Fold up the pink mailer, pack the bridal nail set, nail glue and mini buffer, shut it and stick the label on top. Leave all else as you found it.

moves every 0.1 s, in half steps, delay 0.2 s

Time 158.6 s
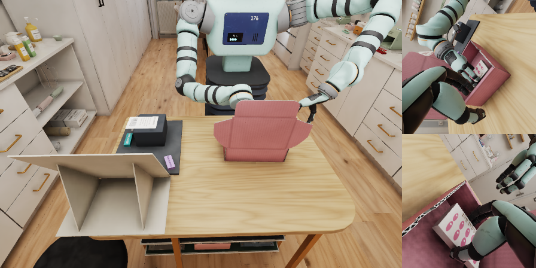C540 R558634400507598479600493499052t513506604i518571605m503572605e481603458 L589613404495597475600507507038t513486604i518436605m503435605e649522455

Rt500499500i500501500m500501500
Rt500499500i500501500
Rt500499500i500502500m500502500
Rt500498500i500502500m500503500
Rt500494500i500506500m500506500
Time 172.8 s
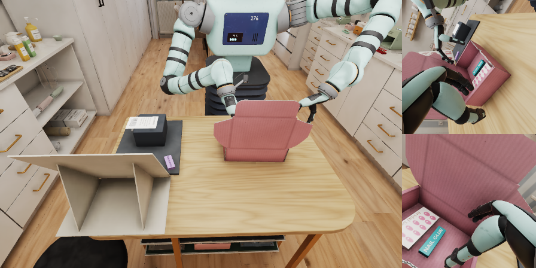C540 R524614403531595497498497400077t513494605i518584606m503585605e459606468 L588613404495597475600507507038t513486604i518436605m503435605e649522455

R395488503500498502500
R402488494499494508500
R407488482497490514500
R413486466496486518500
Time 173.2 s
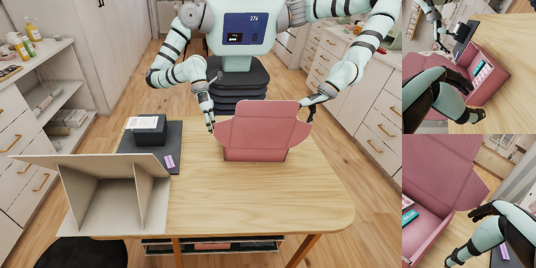C540 R504612403529596497501497400077t513494605i518584606m503585605e442601476 L588613405495597475600507507038t513486604i518436605m503435605e649522455

R420486455494482524500
R427484443491478531500
R429484434491476535500
R436488432491474535500
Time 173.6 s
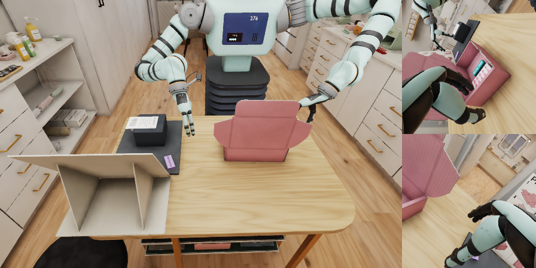C540 R485610393512599496516494401077t513494605i518584606m503585605e434592474 L588613404495597475600507507038t513486604i518436605m503435605e649523455

R443496439491476531500
R463526461494484522500
R483552483495492512500
R496538496
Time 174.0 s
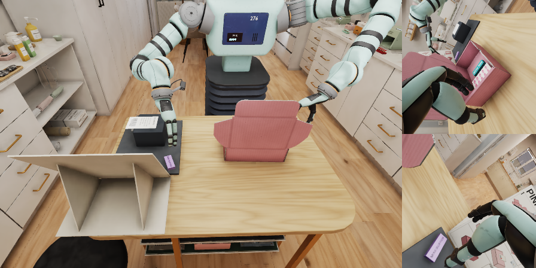C540 R472611379491599491534495406077t513494605i518584606m503585605e434586468 L588613404495597475600507507038t513486604i518436605m503435605e649522455

R500512502
R502500504
hold
hold
